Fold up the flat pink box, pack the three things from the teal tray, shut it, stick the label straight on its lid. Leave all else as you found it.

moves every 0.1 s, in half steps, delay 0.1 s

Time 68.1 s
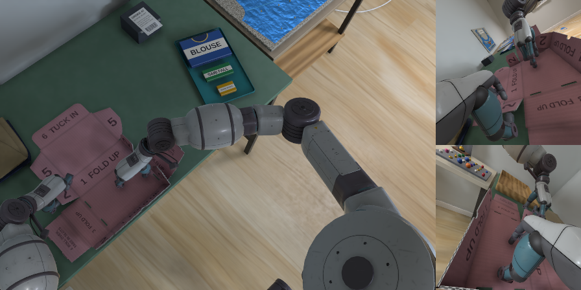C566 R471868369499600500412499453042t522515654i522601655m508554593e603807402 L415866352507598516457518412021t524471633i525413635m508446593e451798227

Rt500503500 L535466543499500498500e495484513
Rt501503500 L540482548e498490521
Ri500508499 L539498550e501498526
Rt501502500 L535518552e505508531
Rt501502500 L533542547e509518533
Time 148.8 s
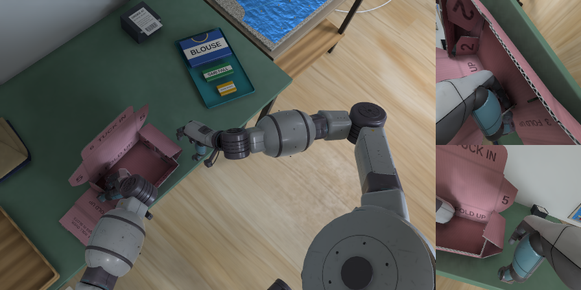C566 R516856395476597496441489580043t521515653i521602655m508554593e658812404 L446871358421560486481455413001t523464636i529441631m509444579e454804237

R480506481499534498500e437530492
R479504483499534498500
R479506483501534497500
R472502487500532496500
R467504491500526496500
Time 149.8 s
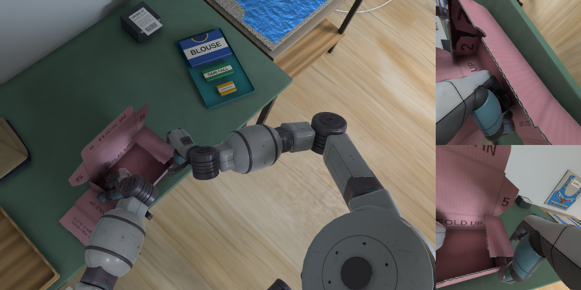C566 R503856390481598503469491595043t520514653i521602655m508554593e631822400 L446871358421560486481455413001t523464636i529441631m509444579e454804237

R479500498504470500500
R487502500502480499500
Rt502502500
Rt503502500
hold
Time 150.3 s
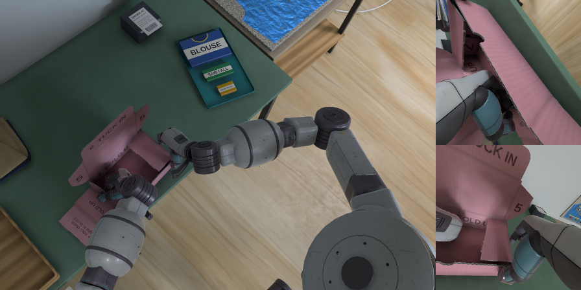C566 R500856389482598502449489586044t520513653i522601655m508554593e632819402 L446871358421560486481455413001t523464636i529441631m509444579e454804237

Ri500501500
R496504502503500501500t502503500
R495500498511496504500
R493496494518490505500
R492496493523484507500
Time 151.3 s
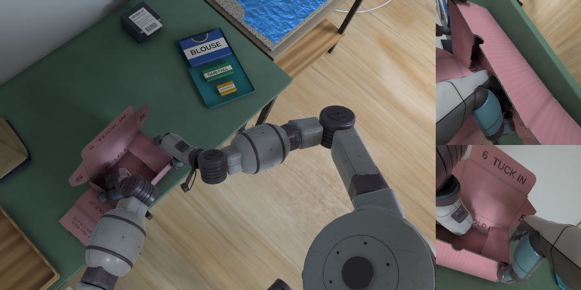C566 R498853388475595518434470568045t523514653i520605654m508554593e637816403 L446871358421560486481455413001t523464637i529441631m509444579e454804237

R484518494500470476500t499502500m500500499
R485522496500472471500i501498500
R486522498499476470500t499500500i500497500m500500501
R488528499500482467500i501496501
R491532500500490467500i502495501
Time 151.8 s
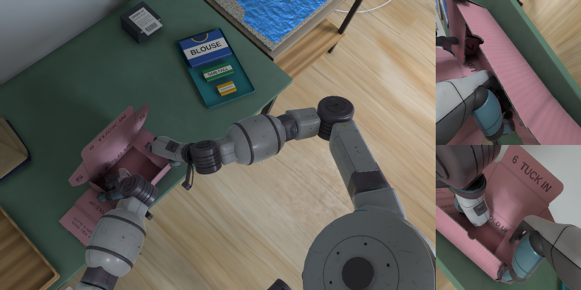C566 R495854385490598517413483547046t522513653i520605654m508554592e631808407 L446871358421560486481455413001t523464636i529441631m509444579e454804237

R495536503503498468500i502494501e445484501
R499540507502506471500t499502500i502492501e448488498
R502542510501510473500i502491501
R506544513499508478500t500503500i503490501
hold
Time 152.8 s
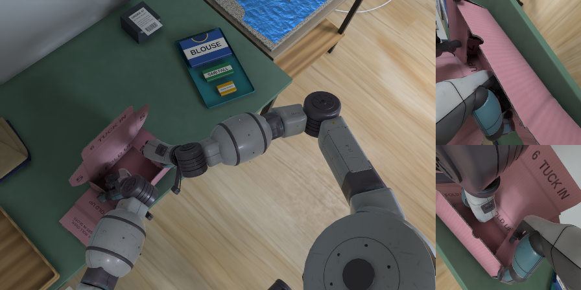C566 R494854384507597524411495545046t521513653i520606654m508554593e619803407 L446871358421560486481455413001t523464636i529440631m509444579e454804237

R508530507499502503500i504485501
R507522506501500511500t500504499i503485500
R505514502501498513500t501504499
R502510504
R499510503499500498500i501491499
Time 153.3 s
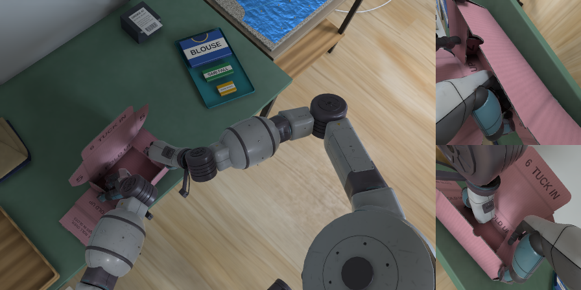C566 R495854384494596528411482543040t521515653i523597655m508554593e626807407 L446871358421560486481455413001t523464636i529441631m509444579e454804237

hold
Ri500494499
R498510505t500502501i500496500
Ri499497500
Ri499498500
hold
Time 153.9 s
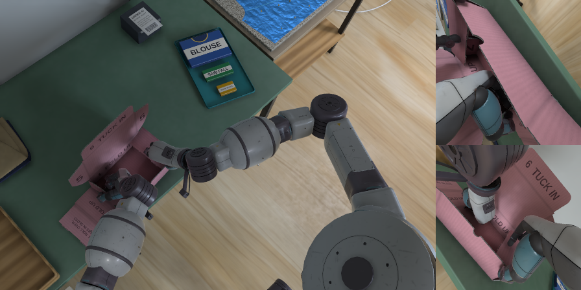C566 R494854384494596528411482542039t521515653i523594655m508554593e626807407 L446871358421560486481455413001t523464636i529441631m509444579e454804237

Ri500499500
Rt501502500i500501500
hold
Ri499502500
Ri499504500
Ri499505500
Ri499506500
Rt501501500i499507500
hold
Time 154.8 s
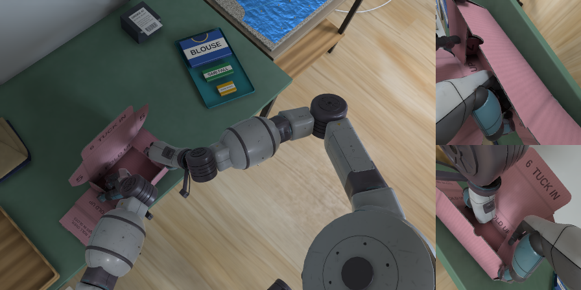C566 R495854384494596528411482542041t521515653i522598655m508554593e626807407 L446871358421560486481455413001t523464636i529441631m509444579e454804237

Ri499504500
hold
R499506503500502500500t500497500i500505500
R501506502502502504500t500494499i501506499
R503506501500498504500t500494499i501506499
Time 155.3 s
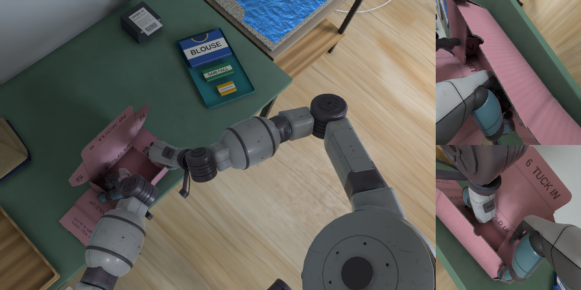C566 R495854384495596528411482543045t522514653i520605655m508554593e626807407 L446871358421560486481455413001t523464636i529441631m509444579e454804237

R503504503497494503500t499495500
R507506506495488504500t499499500i500501500e530486508
R509506509495478503500i500499500e543480511
R509506514494470501500i500497501e550476512
R508506516492466502500i500496501e550470512
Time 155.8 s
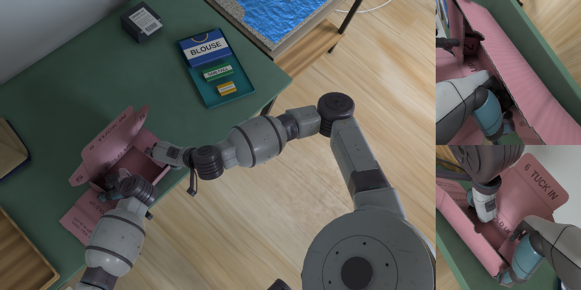C566 R497855384488596526408480535054t521508653i521612654m508554593e633805408 L446871358421560486481455413001t523464636i529441631m509444579e454804237

R508506518489464501500i500496501
R507506521488464499500i501495500
R504506522488464499500i501494500
R501508522488464499500
R498508521488464499500t500503500
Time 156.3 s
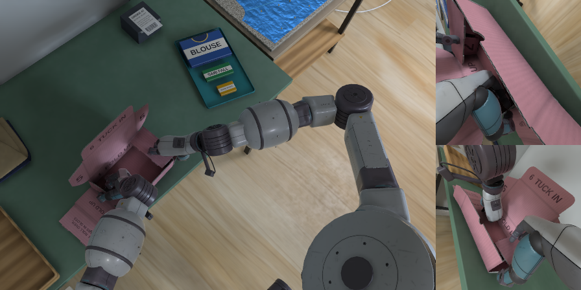C566 R499855387481597514402481504052t521509653i521609654m508554593e644796411 L446871358421560486481455413001t523464636i529441631m509444579e454804237

R494508520488464499500t500504501m500500499
R490506522489464501500t501514500i501486500m500500497
R488506521491464500500t501524498i502475499m500499496e479470507
R487506519491464500500t501523497i502475498m500500496e475490503
R486510517492466502500t501519497i503477497m500500496e474516497
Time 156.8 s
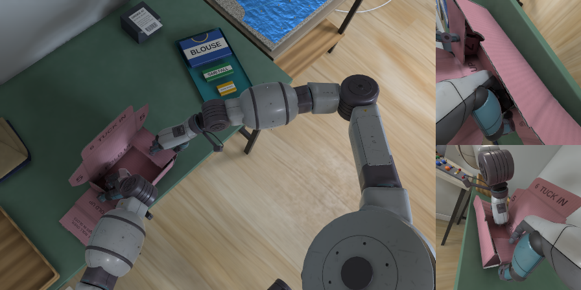C566 R497855391478598499406479473035t522522653i521600655m508554591e643786414 L446871358421560486481455413001t523464636i529441631m509444579e454804237

R485512516492466502500t501513498i502485498m500500496e471534494
R484512514494464501500t500505500i500494500m500500496e465538492
R485512511494466501500t500501500m500500498e458536491
R483512510494468501500t500496501i499503500m500500503e457532489
R484510508493470503500t500494501i500504501m500501505e456528490
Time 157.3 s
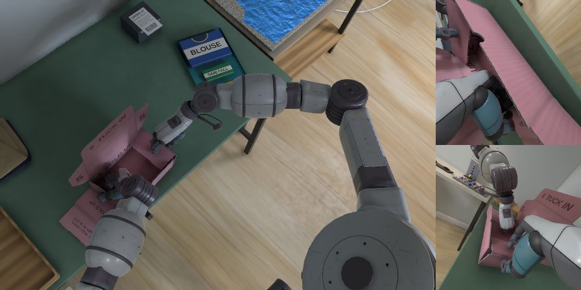C566 R495855394477596486420473446017t522532652i523585654m508554585e636793412 L446871358421560486481455413001t523464636i529441631m509444579e454804237

R485508505494472505500t499494501i499505501m500501505
R489504505497478503500t500496501m500501504
R493504503i499502500
R495506503499498498500m500500502
Rm500500502
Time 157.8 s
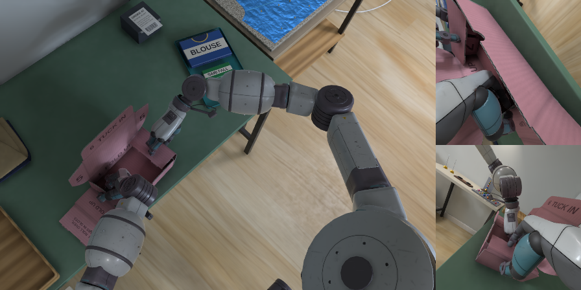C566 R492855394477595478434468431027t521525653i522591655m508555591e627799410 L446871358421560486481455413001t523464636i529441631m509444579e454804237

hold
R497504503
Ri500499500
R493506499501498497500
R491506495505494496500
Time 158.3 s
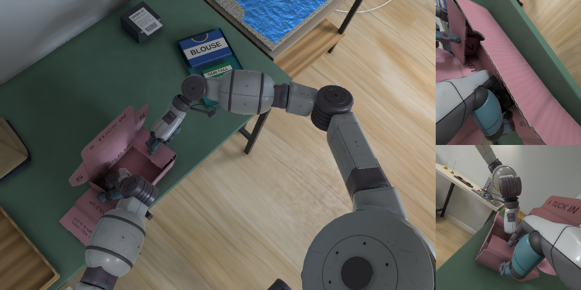C566 R492855394478595478434469431028t521525654i522592655m509554593e627799410 L446871358421560486481455413001t523464636i529441631m509444579e454804237

R490508493507496492500i500499500
R490510493508498490500
R490512492514498487500i500498500
R490514492518496483500t500505499i500496499
R490514492521496479500t500507499i501493499m500500498e460458505
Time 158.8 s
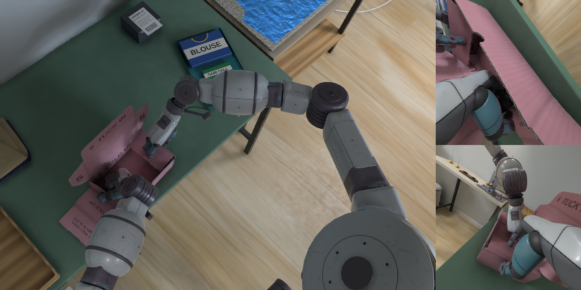C566 R491857392487598487434481427027t521525654i522591655m509554593e622795410 L446871358421560486481455413001t523464636i529441631m509444579e454804237

R493516494523496478500m500500497e460456503
R497514497520494482500t501506499m500500496e465466501
R497512499516494486500t501506499i501495499
R502510504506496495500t501507499i501495499m500500498
R504506505498496501500t501507499i501494499m500500498
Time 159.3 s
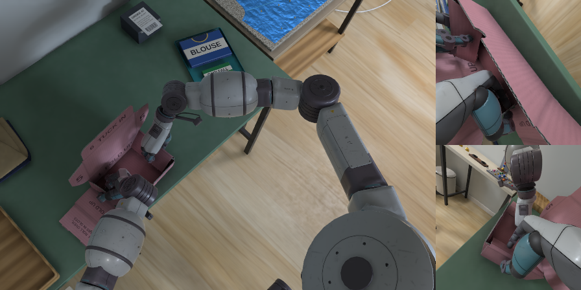C566 R491859391503600504437505423019t521531653i523585654m509554589e612786411 L446871358421560486481455413001t523464636i529441631m509444579e454804237

R505508506492498506500t501508499i500494499
R506506508486498509500t502508499i501492499m500500498
R507506510484500509500t502508499i501492499
R507508510485500511500t502509498i501490498
R507508510485500511500i501488498m500500499
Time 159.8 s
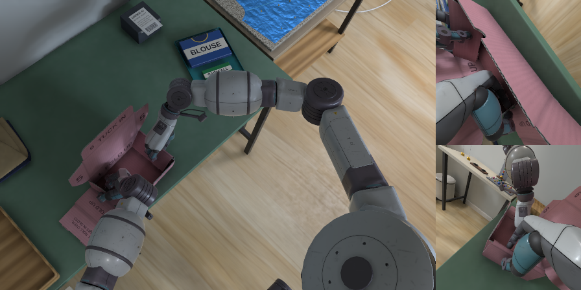C566 R492859392495600494438493422012t522537652i523583654m509554586e617790411 L446871358421560486481455413001t523464636i529441631m509444579e454804237

R507510510485500511500t502508498i502487497
Rt502508499i502486497m500500499
Rt502509498i502484496m500500499
Rt502509498i503483495
Rt502510497i503481495m500500499
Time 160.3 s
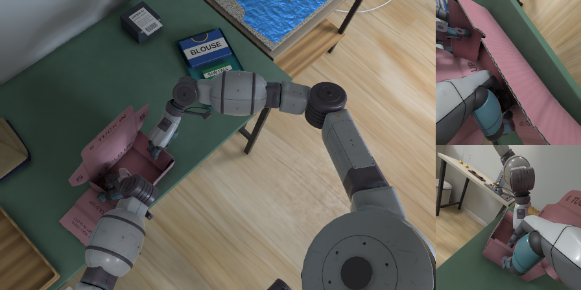C566 R493860392489599487439483423008t522540652i523582654m509554585e621795410 L446871358421560486481455413001t523464636i529441631m509444579e454804237

Rt502511497
Rt502512497i503480494m500500499
Rt502513497i503479494m500500499
Rt503514496i504478493m500501498
Rt503515496i504477493
Rt503517495i504476492
R503510505
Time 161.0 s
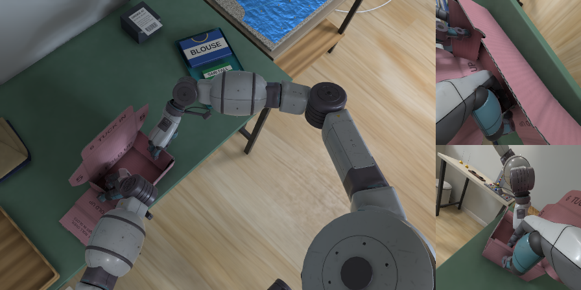C566 R493860392489599487439483423007t522540652i523581654m509555582e621795410 L446871358421560486481455413001t523464636i529441631m509444579e454804237

R503516505497500499500t503518494i504474491m500500499
R501524506e499506498
R501532506498500501500t504519494i505472491m500500499e499508498
R501540506
R501546506t502522492m500500499
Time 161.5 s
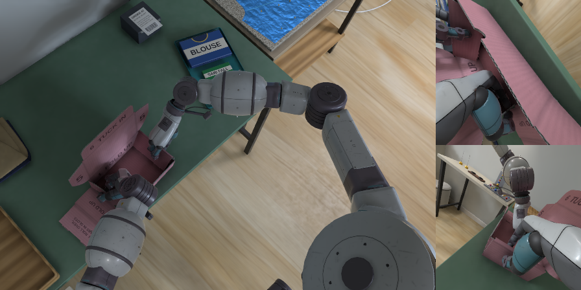C566 R493860393488598486439481423006t522542651i523581654m509555581e621795410 L446871358421560486481455413001t523464636i529441631m509444579e454804237

R500554504499498498500i504471489m500500498
R502554504
R500552504500500496500
hold
hold
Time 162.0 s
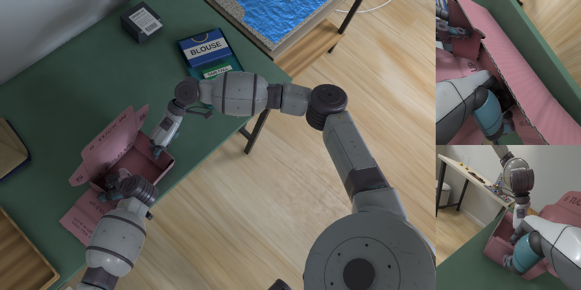C566 R493861393486598485440480423004t522544650i523583654m509555579e621797410 L446871358421560486481455413001t523464636i529441631m509444579e454804237

hold
R496524502506504493500t501510497i502484496
R496502500510506489500t500501500i500499500
R496498502510506489500t501500500i500501500
R499500503507506492500t501502499i500499500
R502500504506510495500t500502499i500499500e510476507
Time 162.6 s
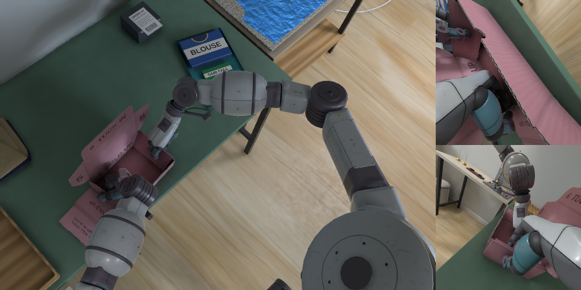C566 R493860393491599490436487424008t521542651i523585654m509555579e621794411 L446871358421560486481455413001t523464636i529441631m509444579e454804237

R505504506506516495500t500501499
R505502506505522496500t500497500i500501500
R507504506505528497500i500499499m500500501
R508504503507532497500t500492501i500501499m500499503
R510504502507534497500t500493501i500499499m500499505
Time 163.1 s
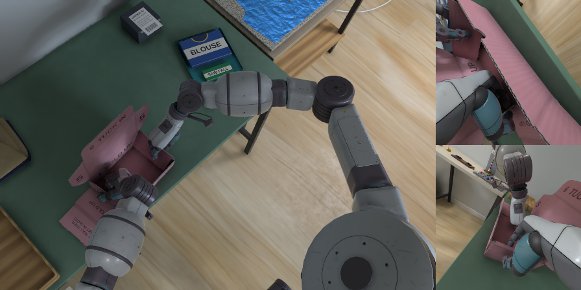C566 R495859393494600496424493436011t521541650i522590655m509555579e626788413 L446871358421560486481455413001t523464636i529441631m509444579e454804237

R509504500508534498500t500490502i500501499m500499507e528466509
R508504498506534499500t500491502m500500507e526466508
R509504496506534499500t500489502i499502500m500500507
R509504496508536498500t500493501m500500505
R508504494508536498500t500492500i499503500m500500503
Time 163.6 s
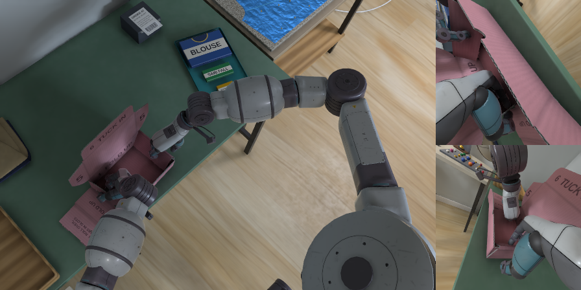C566 R498859392496600504407498462028t521527653i522597654m509554589e632781415 L446871358421560486481455413001t523464636i529441631m509444579e454804237

R506504493511534499500t500491500i500505500m500500502
R503506492511534499500t500491500i500505500
R500506491509534500500i500504500
R496504491510534498500e483512497
R493504490510536498500e472510497
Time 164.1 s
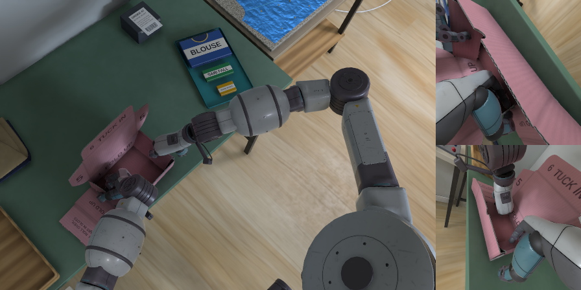C566 R500859389499599514400500494045t521515653i521606654m509554593e634781415 L446871358421560486481455413001t523464636i529441631m509444579e454804237

R490506489510536498500i499499500
R493508490509534496500
R491504491507534497500i499498500
R491504491508534498500i499497500
R491504491507534497500
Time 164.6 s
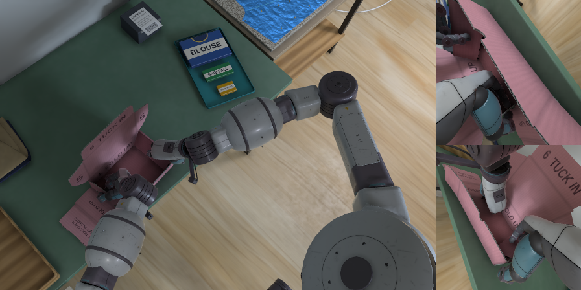C566 R499859386506598520403501526046t521514653i521607654m509554593e625785413 L446871358421560486481455413001t523464636i529441631m509444579e454804237

R490506493505532496500i500496501
R486506502503522497500i500495501e461502492
R484506509502512495500
R485506516i499497500
R486506517498502496500
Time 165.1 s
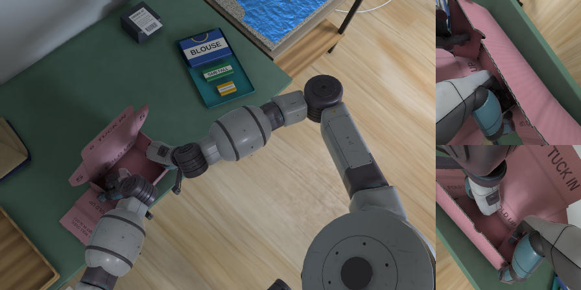C566 R496858384513597522412501548043t521514653i522602655m509554593e615787411 L446871358421560486481455413001t523464636i529441631m509444579e454804237

R491506515498500496500i498502499
R495508513498500496500i498503499
Rt500503500i498505499
hold
Rt501503500i498506500
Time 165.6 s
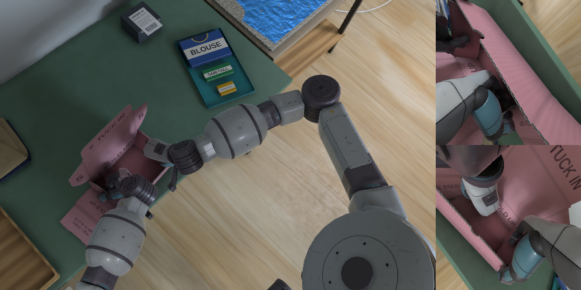C566 R495859386515597521412504548044t521512653i522600654m509554593e614787411 L446871358421560486481455413001t523464636i529441631m509444579e454804237

Rt501504500
Ri498505500
hold
Rt500502500i499501500
R495504504500494504500t500505500i500496500m500500499
R495502503500488509500t501508500i501492500m500500497
R495502503500488509500t501511500i501490500m500499496
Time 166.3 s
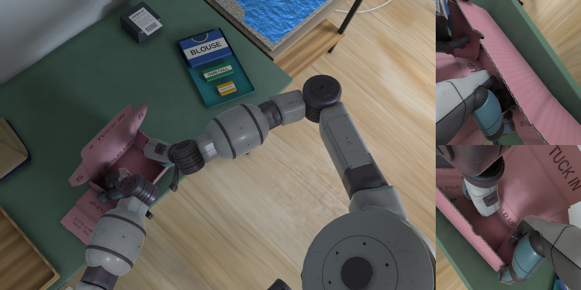C566 R495858386512597522411501545044t521513653i521602655m509554592e615787411 L446871358421560486481455413001t523464636i529441631m509444579e454804237

R492504502501490506500t501508500i501494500m500500496
R491504504t500507499i500495499m500500496
R489504510500496500500i500498500m500500496
Rt500505500i499500500m500500496
R492504506t500504500i499501500m500501498
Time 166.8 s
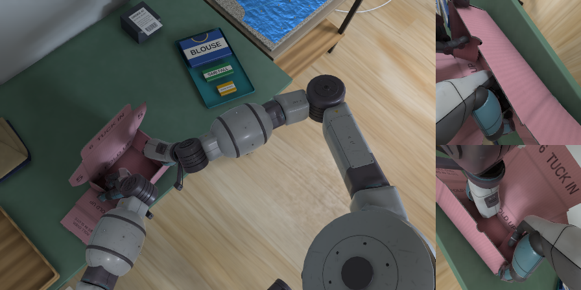C566 R494858386507597523408498539036t521517653i522593654m509554585e618787412 L446871358421560486481455413001t523464636i529441631m509444579e454804237

Rt501504500i500502500m500501501
Rt501504500i500502500m500500503
Ri500502500m500500504
Rt501504500m500500503
Rm500500503
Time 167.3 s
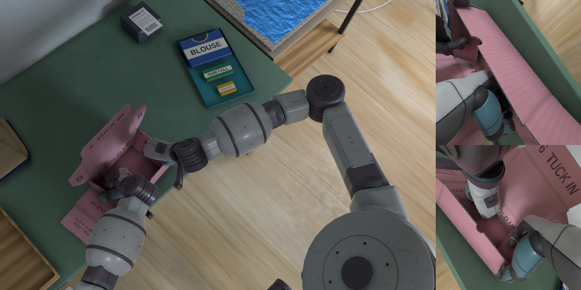C566 R493858386507597523408498539039t521515653i522595654m509554587e618787412 L446871358421560486482455413001t523464636i529441631m509444579e454804237

R499506507500502496500i500502501
R501508511500504491500m500500502
R501508511498506492500t500503500i499501500
R499508512497508493500
R499508512497506493500m500500501e487490500
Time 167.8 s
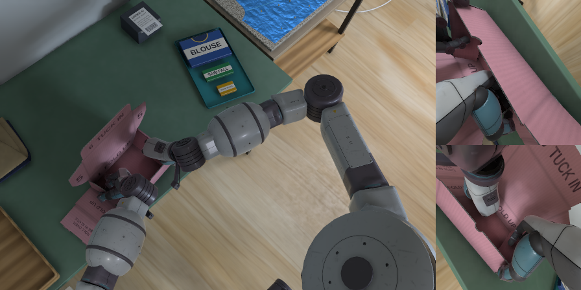C566 R494859387512597522409502542038t522517654i522597655m509554590e616787411 L446871358421560486482455413001t523464636i529441631m509444579e454804237

R498506510499504494500
R497506508500504496500
R497504508499502498500
R499504507
hold
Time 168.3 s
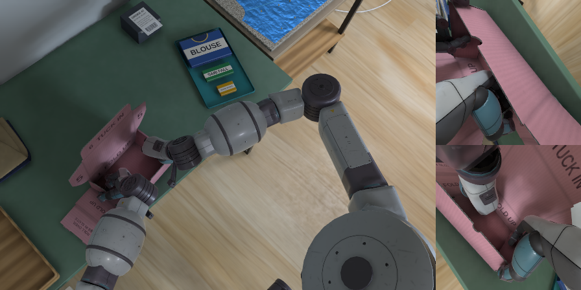C566 R494859388516597520411506545039t522516654i522597655m509554591e613785411 L446871358421560486482455413001t523464636i529441631m509444579e454804237

hold
hold
R501504506500498500500t499502500i500501500
R504504505501496502500t499499500i500503500m500500501
R507504506499490503500t499496500i499506500
R510504507499482503500t499495500i499506500m500500501
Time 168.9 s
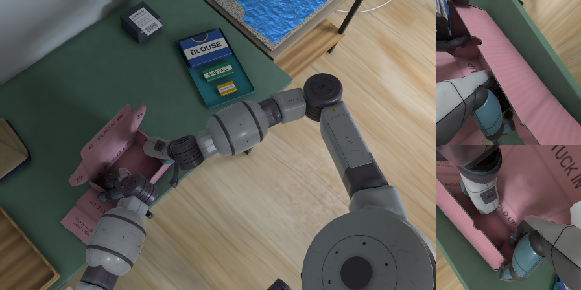C566 R495859388515597521410504543039t522516654i522599655m509554592e615785412 L446871358421560486482455413001t523464636i529441631m509444579e454804237

R511504510496474502500i499505500
R512504512495470503500i499504500
R509506516493466503500
R506506517490466502500t500502500i499499500e544482509
R501506517490466502500t500503500i500497500e534480506
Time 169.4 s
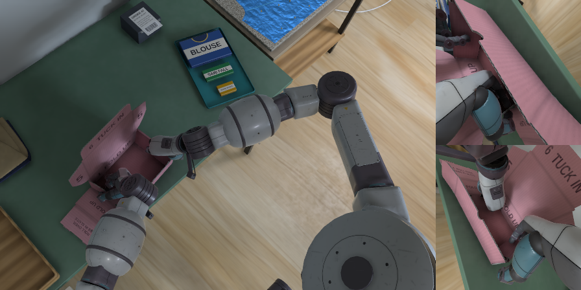C566 R498859390507598521402503517047t521512654i521606655m509554592e625784413 L446871358421560486482455413001t523464636i529441631m509444579e454804237

R497504517490466502500t501510499i501490500m500500498e527482505
R497504517489466501500t501519498i502481499m500499496e520486504
R495504518487466501500t501511499i501488499e511484504
R494504516487466501500t500509499i501488499m500500496
R492504517489466501500t499494501i499501500m500501504
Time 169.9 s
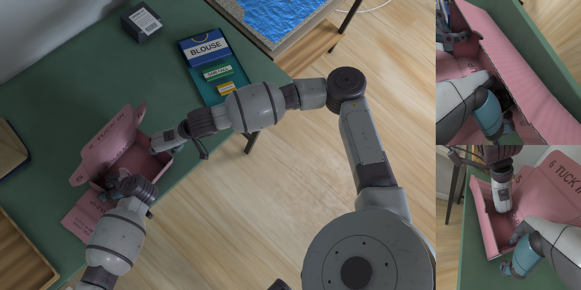C566 R498859393500599513401502485025t522528652i523593654m509553589e631779415 L446871358421560486482455413001t523464636i529441631m509444579e454805237

R491504515490466498500t499494501i499501500
R491502513490466498500t500497501
R490504511489466501500t500504500i500496500m500500501
R488506512488468503500t501511498i501489499m500500497e487520495
R489506510491466504500t501519496i502480497m500499496
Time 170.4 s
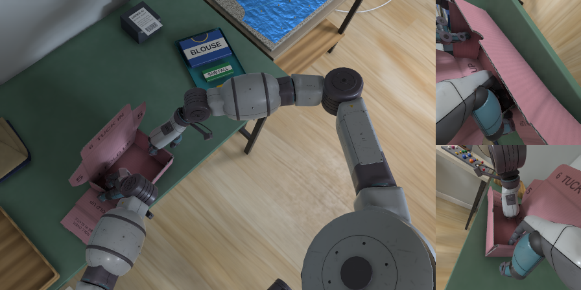C566 R496860395498600504411500455026t522527653i522593654m509554593e629780415 L446871358421560486482455413001t523464636i529441631m509444579e454805237

R489506510491466504500t501519496i502480496m500500496
R490508507491468504500t501517496i503480495m500500496
R490506507491468504500t501506499i502488497m500500496
R492504506491472504500t500507499i502486497m500500496
R492502506492476506500t500509498i502484496m500500496
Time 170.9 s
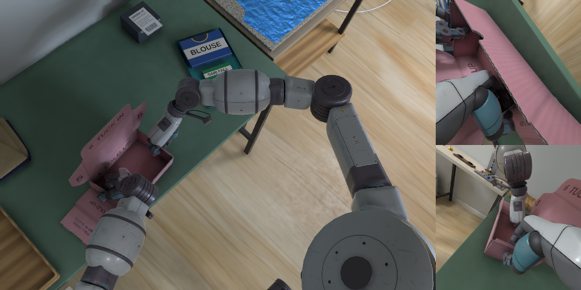C566 R494860396494600495429492430000t523549649i524575652m509554586e623788412 L446871358421560486482455413001t523464636i529441631m509444579e454804237

R494502505492482506500t501512496i503483494m500500496
R494504505492486506500t501514496i503482494m500500496e487510495
R493504503t501513496i503484495m500501497
R494504501496498502500t500515495i503482494
R493506499496496502500t500517493i503480492m500501499
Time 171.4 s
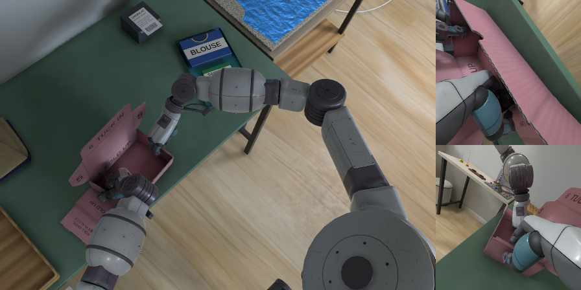C566 R493860396490599488439485422000t524549650i525573653m509555580e619792411 L446871358421560486482455413001t523464636i529441631m509444579e454804237

R493508499496492502500t501521492i504478491m500501499
Ri504478491
hold
R494508496
hold
hold
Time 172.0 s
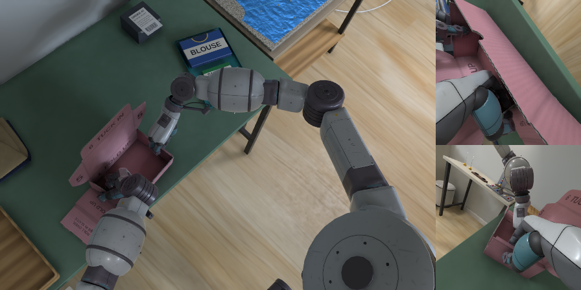C566 R493860396490599486442483421000t524549650i524572653m509556578e618793410 L446871358421560486482455413001t523464636i529441631m509444579e454804237

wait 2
R495520498498500501500t499516494i503483493
R495530498496500502500t499512496i502487495
R495540498t499508497i502488496
R495548498498500501500t499507498i501490497
R497548499496500502500t500506499i501492498
R498552501t500506499i501494499
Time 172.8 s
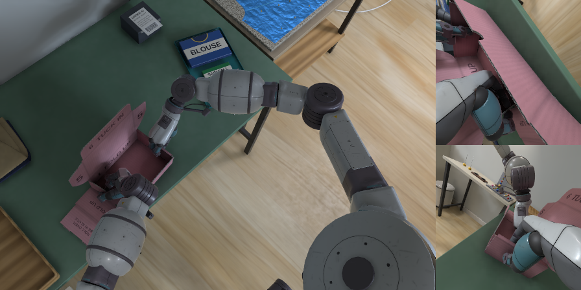C566 R493863395488598485442481421000t523547651i524571653m509556578e618796410 L446871358421560486482455413001t523464636i529440631m509444579e454804237

R498552501
Rt500507498i501496499
Rt500507498
Rt500506498
Ri500497499
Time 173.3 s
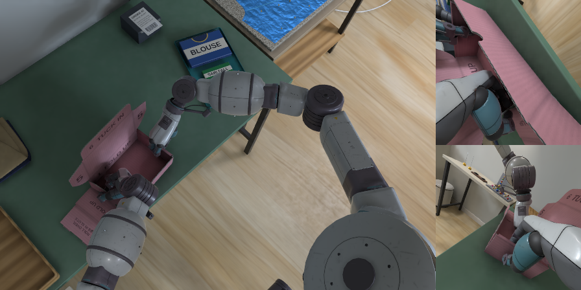C566 R492864395486598485442480421000t522545652i525570653m509557576e618797409 L446871358421560486482455413001t523463636i529440631m509444579e454805238

hold
hold
R501542502t500503499i500499499m500499501
R499536503t500501500i501500500m500500501
R499532503t500499500i500501500e495504498
R499526503497500497500m500500501
